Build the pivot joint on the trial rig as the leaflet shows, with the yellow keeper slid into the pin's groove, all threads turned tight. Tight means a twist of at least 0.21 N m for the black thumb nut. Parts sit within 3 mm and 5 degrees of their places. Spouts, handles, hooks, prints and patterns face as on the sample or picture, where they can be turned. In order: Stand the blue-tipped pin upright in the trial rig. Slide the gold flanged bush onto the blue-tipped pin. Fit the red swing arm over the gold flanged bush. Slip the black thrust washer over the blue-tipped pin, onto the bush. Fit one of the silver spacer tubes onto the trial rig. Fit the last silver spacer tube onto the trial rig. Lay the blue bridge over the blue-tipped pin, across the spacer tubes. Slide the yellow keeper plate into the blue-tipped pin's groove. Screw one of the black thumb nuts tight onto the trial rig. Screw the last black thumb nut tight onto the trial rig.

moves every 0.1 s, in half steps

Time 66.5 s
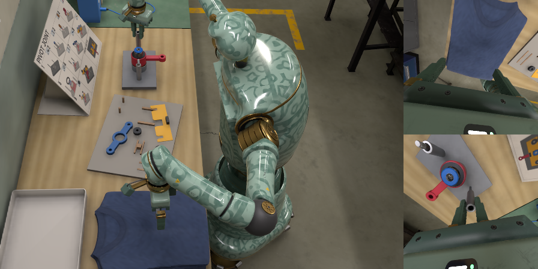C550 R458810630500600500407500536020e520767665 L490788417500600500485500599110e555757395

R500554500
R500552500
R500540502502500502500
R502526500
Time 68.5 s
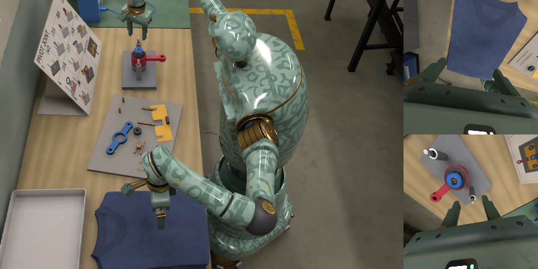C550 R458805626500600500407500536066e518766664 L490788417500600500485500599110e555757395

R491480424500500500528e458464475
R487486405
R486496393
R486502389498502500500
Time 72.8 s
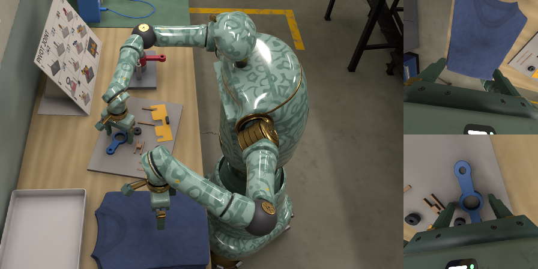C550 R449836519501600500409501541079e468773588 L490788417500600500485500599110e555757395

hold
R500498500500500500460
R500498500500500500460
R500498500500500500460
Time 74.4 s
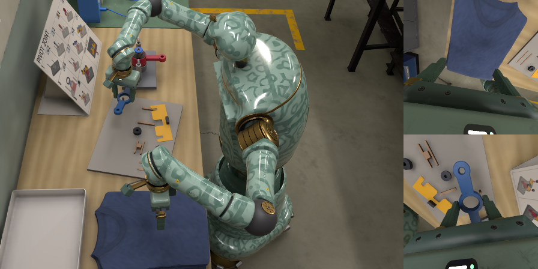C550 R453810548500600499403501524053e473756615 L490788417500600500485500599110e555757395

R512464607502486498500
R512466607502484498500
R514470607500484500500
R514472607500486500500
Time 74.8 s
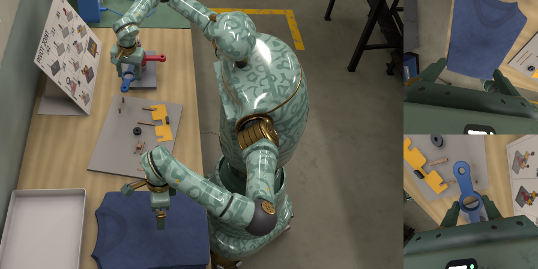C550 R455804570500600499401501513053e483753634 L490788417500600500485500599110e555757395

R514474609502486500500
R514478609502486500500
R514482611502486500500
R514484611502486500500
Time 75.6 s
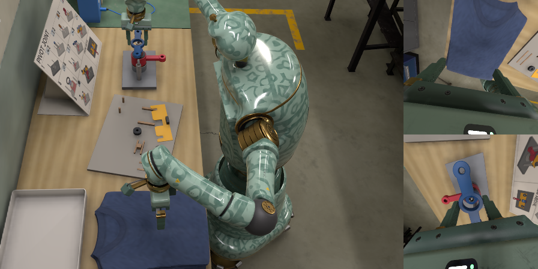C550 R460801611501600499400501494053e510758659 L490788417500600500485500599110e555757395

R504518528
R503522512
R500514502
R500504500
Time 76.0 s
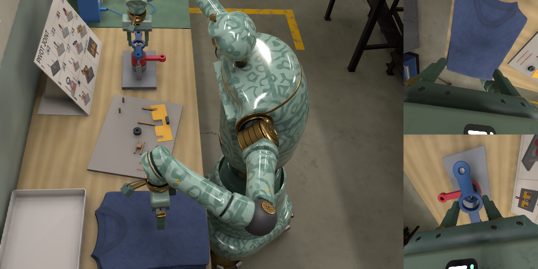C550 R460805613501600499400501493053e512761661 L490788417500600500485500599110e555757395

hold
hold
R502496500
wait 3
R500506500500498502500
R500516498502498502500
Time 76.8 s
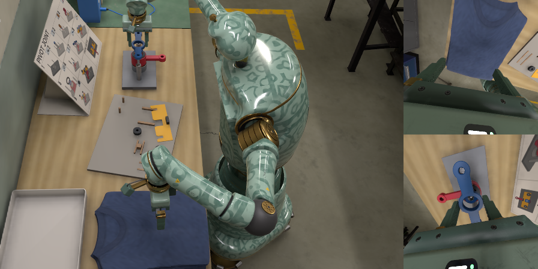C550 R460806613500600500400500493053e512761661 L490788417500600500485500599110e555757395

R500522498
R502522500
R502522502
R502522500
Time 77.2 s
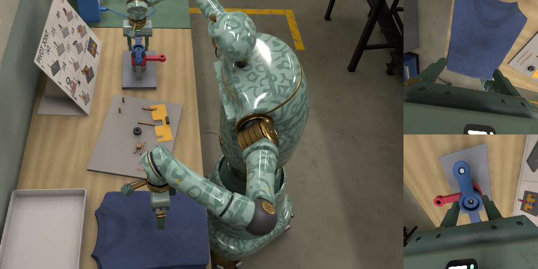C550 R460812613500600500400500493053e512763661 L490788417500600500485500599110e555757395

R500522500
R502518500
R502510500
hold
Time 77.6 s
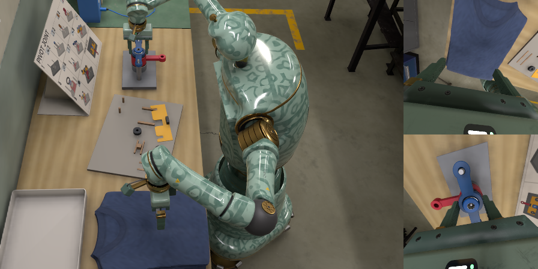C550 R460815613500600500400500493053e513764662 L490788417500600500485500599110e555757395

hold
R500502500502500500513
hold
hold
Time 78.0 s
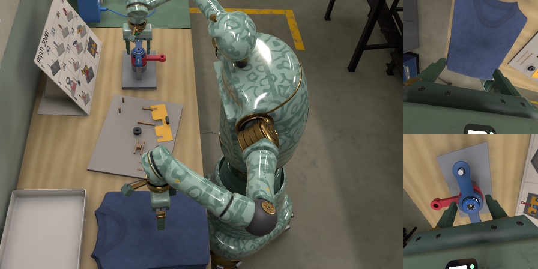C550 R460815613500600500400500493066e512764661 L490788417500600500485500599110e555757395

hold
R502488500
R502470500
R502456498500504500500
R505454492500510500500
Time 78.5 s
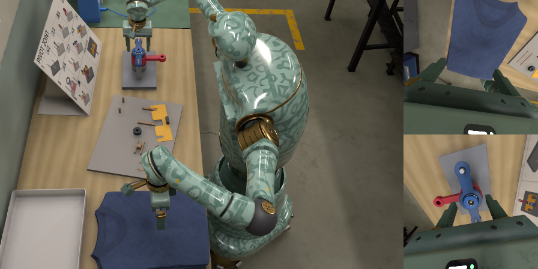C550 R460810613500600501400500494066e512763661 L490788417500600500485500599110e555757395

R510460477500518502488
R519468457500526502500
R530476436500534502500
R538486417500542502500e464474472
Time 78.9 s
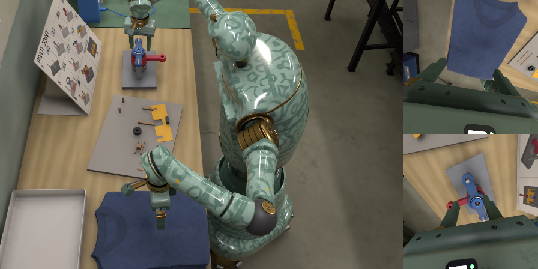C550 R464803605499600501401499512054e509760659 L490788417500600500485500599110e555757395

R541496405500548500500
R543504401500550502500
R543512401500550502500
R545518401498550502500
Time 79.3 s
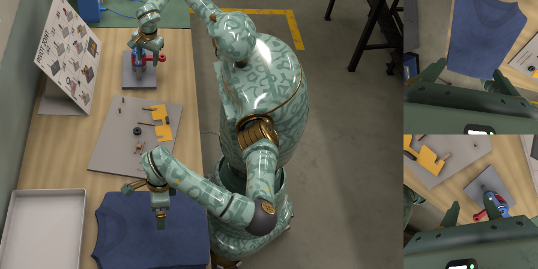C550 R472804585499600503411497545054e498755650 L490788417500600500485500599110e555757395

R545522401498550502500
R545524403498548500500
R543530403498548500500e432504415
R543534405498550502500
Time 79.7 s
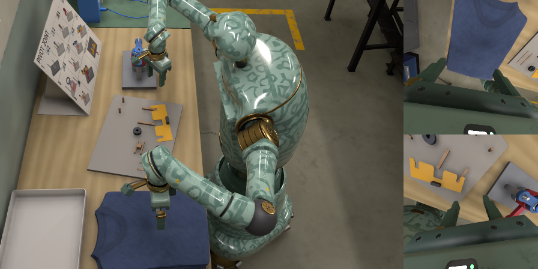C550 R480808567499600504429496570054e483755634 L490788417500600500485500599110e555757395

R544540407498550502500
R542544409498550502500
R536550419498546500500
R530554436500542500500
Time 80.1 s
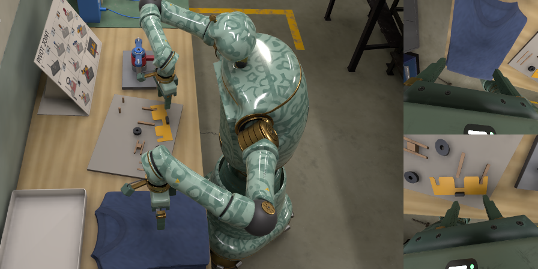C550 R489818547499600505462495592054e472761613 L490788417500600500485500599110e555757395

R521552456500532500500
R510544477498520502500
R503530492498510502500
R502514500
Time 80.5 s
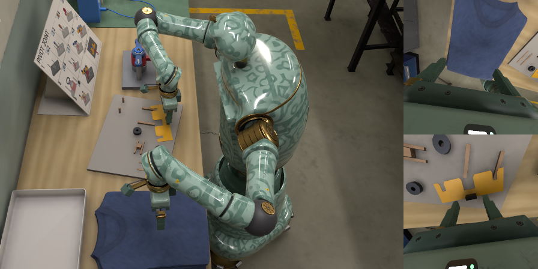C550 R492827541499600506478494597054e469768605 L490788417500600500485500599110e555757395

hold
hold
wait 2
R502510504
R502522506498500500500
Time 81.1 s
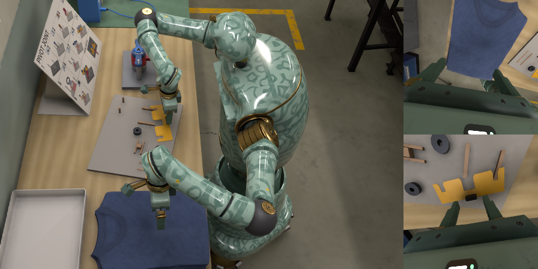C550 R492828541499600506478494597054e469769605 L490788417500600500485500599110e555757395

R502528504
R500526502
R502522500
R500516500
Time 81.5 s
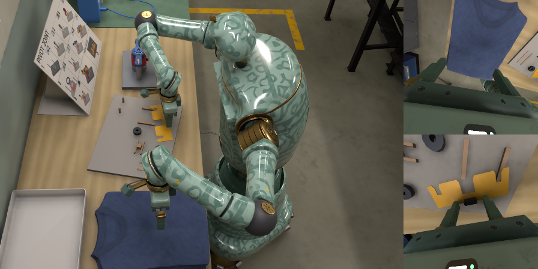C550 R492834542499600505478495598054e469772606 L490788417500600500485500599110e555757395

R502510502
hold
hold
R500498500500500500460
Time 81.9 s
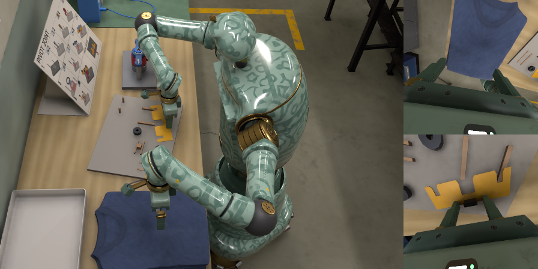C550 R492835542499600505478495598054e469773606 L490788417500600500485500599110e555757395

R500498500500500500460
R500498500500500500467
hold
R502494500
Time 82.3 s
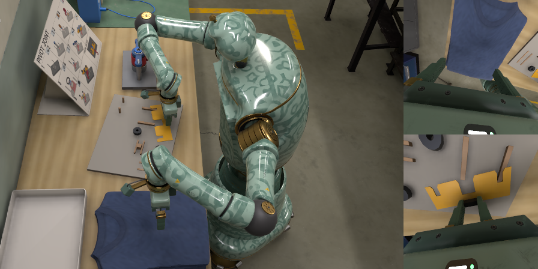C550 R492835542500600505478495598029e469773606 L490788417500600500485500599110e555757395

R502476500
R500452504500502502500
R495430520500504500500
R493420539498504500500
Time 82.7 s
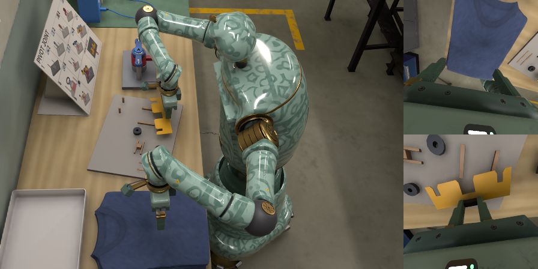C550 R492824544499600505480495598029e470768608 L490788417500600500485500599110e555757395

R486420563498504500500
R484426581498504500500
R479434594500506498500
R477444600500506498500
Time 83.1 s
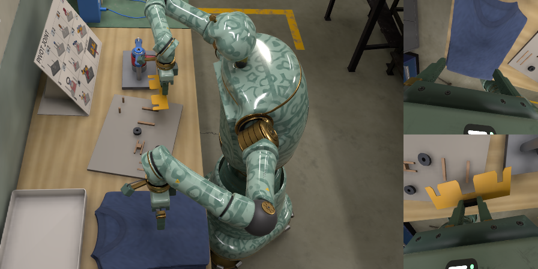C550 R488810561500600503483497599029e478760628 L490788417500600500485500599110e555757395

R477452606500506500500
R478458608500506500500
R478464610500506500500
R476472612500506500500
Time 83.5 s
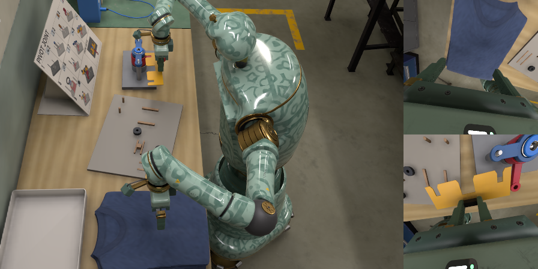C550 R483802583500600501487499599029e496758649 L490788417500600500485500599110e555757395

R476478614500506500500
R474486614
R476498610500504500500
R479510600500506498500
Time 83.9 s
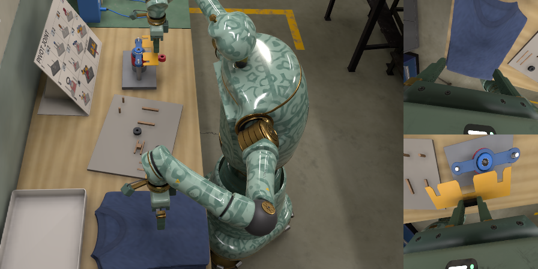C550 R478800605500600499490501600029e514764662 L490788417500600500485500599110e555757395

R485522575
R489532549
R494536525502502502500
R497532510
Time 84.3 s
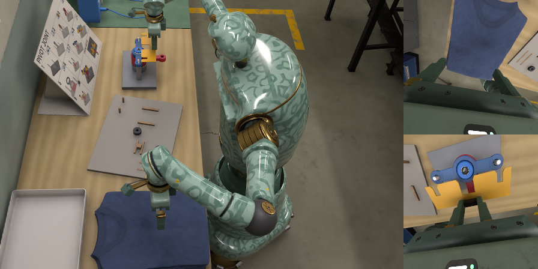C550 R476807614501600500493500600029e522769666 L490788417500600500485500599110e555757395

R500520504
hold
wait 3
R500500500
R500504500
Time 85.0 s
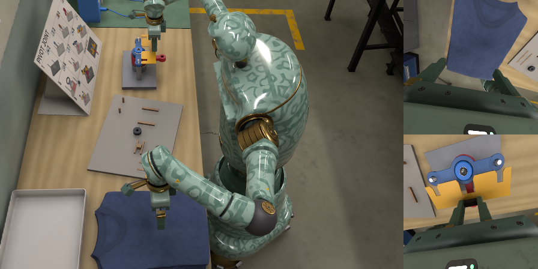C550 R476809614500600500493500600029e523769666 L490788417500600500485500599110e555757395

R500508500
R500508500
R498508500
R498508500
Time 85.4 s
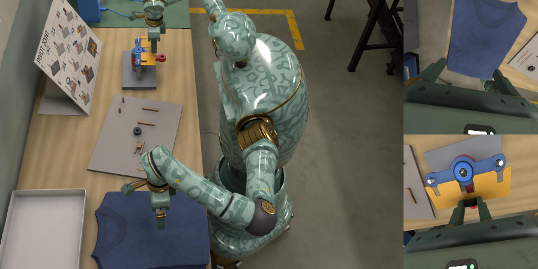C550 R476811614500600500493500600029e523770666 L490788417500600500485500599110e555757395

R496508498
R494504498
R492502501
R490502501
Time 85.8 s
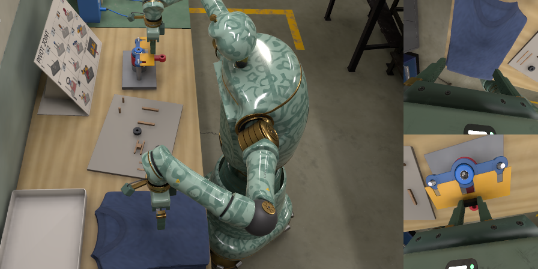C550 R474811614500600499492501600029e523770666 L490788417500600500485500599110e555757395

R488502501
R488502501
R490502501
R490502501502500500500
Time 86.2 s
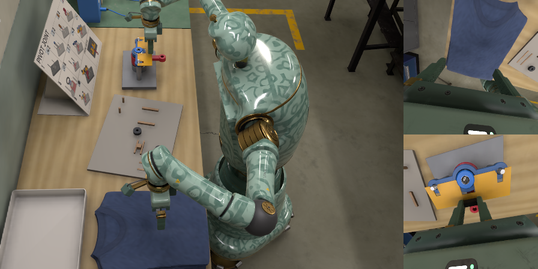C550 R472811614500600499492501600029e521769665 L490788417500600500485500599110e555757395

R488502499
R488502499
R488502499
R490502499
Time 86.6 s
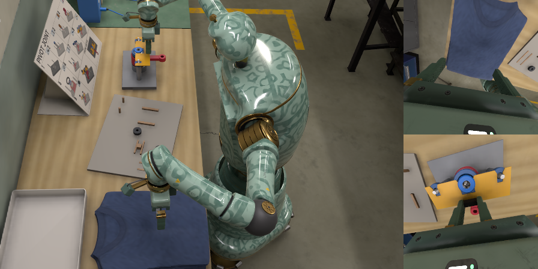C550 R470811614500600499492501600029e519769665 L490788417500600500485500599110e555757395

R492502499
R494502500
hold
hold
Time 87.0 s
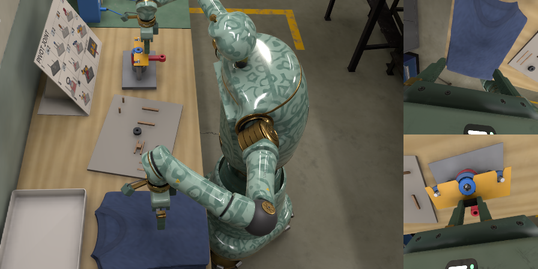C550 R469811614500600499492501600029e518769664 L490788417500600500485500599110e555757395

R500502500
R500498500500500500500
hold
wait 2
R502500500500500500513
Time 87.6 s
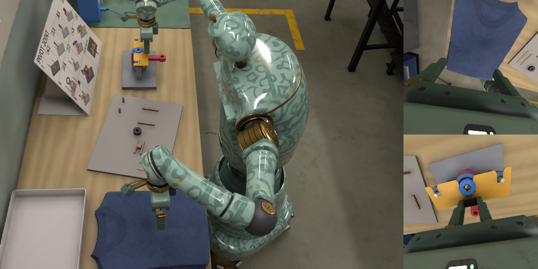C550 R469811614500600499492501600029e518769664 L490788417500600500485500599110e555757395

hold
hold
hold
hold
R500486500
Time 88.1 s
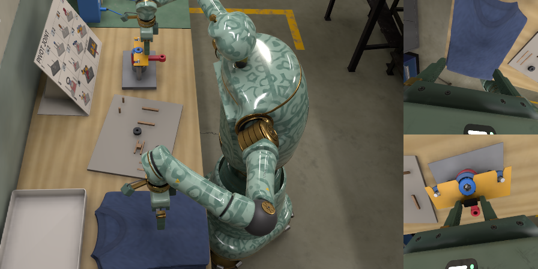C550 R469811614500600499492501600042e518769664 L490788417500600500485500599110e555757395

R500470498500498500514
R501462490502494500500
R500464478502488500500
R499474454500480500500
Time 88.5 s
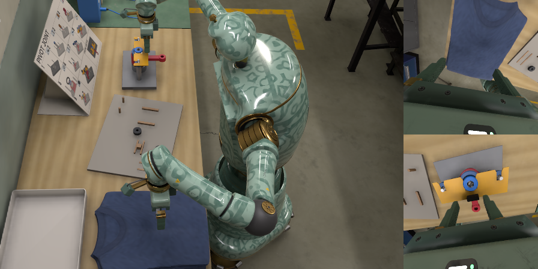C550 R469805612500600500488500599056e516766663 L490788417500600500485500599110e555757395

R497484428500474500500
R496494408500468500500
R497504396500464500500
R496514390498464500500
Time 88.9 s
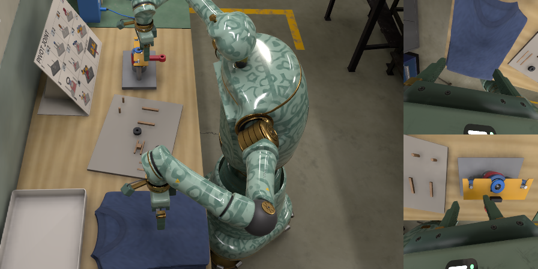C550 R468803594500600500467500594056e502762655 L490788417500600500485500599110e555757395

R496518390498462500500e423484435
R496522390498462500500
R498526390500462500500
R498530392500462500500
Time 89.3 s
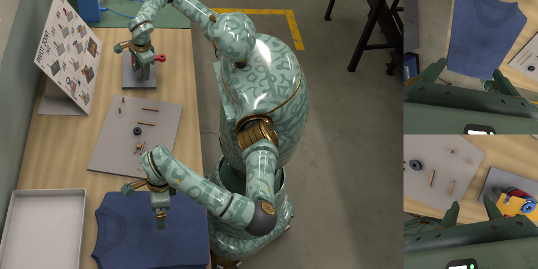C550 R467808572501600501442500582056e486759640 L490788417500600500485500599110e554757395

R497532394498462500500
R497534394498462502500
R497536394498462502500
R497538394498462500500
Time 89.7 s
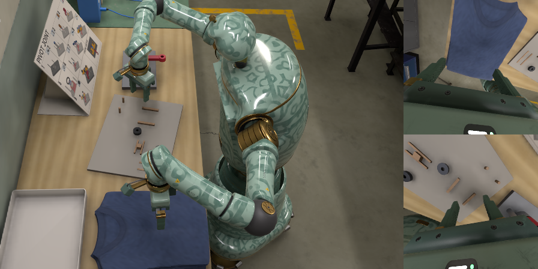C550 R466815550500600501422499563056e474761620 L490788417500600500485500599110e554757395

R497542398498462500500
R496544412500464500500
R497544428500470502500
R499538452498480502500
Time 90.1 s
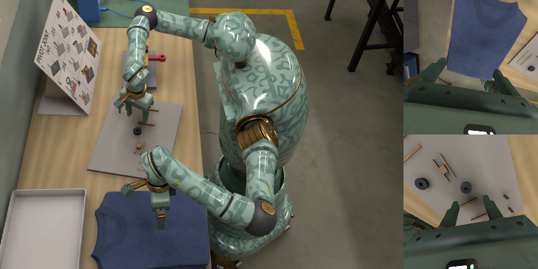C550 R465824531500600501409500542056e469765602 L490788417500600500485500599110e554757395

R498534476498488502500
R497522492498494500500
hold
hold
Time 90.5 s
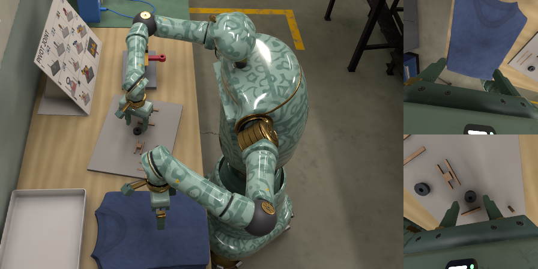C550 R465828528500600501407500536056e468767599 L490788417500600500485500599110e554757395

hold
hold
R502518500
R502534498498500500500
R502538500
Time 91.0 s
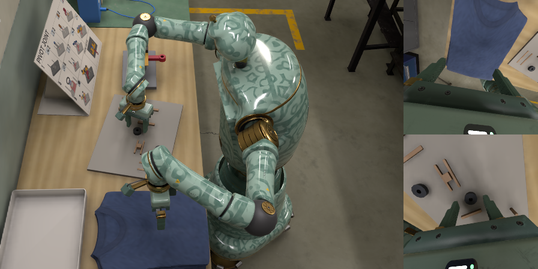C550 R465832527500600500407500537056e468770599 L490788417500600500485500599110e555757395

R500528500500500500460
R500516500500500500460
R500504500500500500462
hold
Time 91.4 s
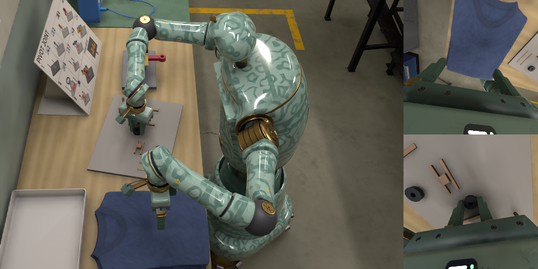C550 R465836527500600500407500536030e468772598 L490788417500600500485500599110e555757395

R500500502
R500486502500498500500
R500470506500494500500
R501456518500480500500
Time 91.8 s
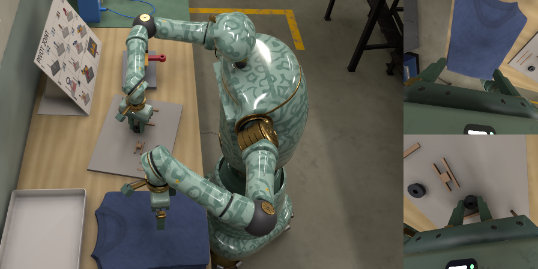C550 R465832528500600500406501533030e468770599 L490788417500600500485500599110e554757395

R500452534500466500500
R498446558500450500500
R496444579500436500500
R497442592502430498500
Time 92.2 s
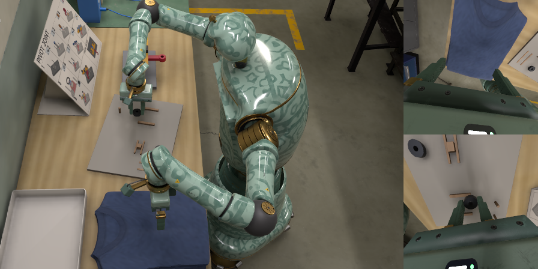C550 R464821541500600499400500495030e471762610 L490788417500600500485500599110e554757395

R497444596502428498500
R495448599502428500500
R495450601502428500500
R497452602502426500500
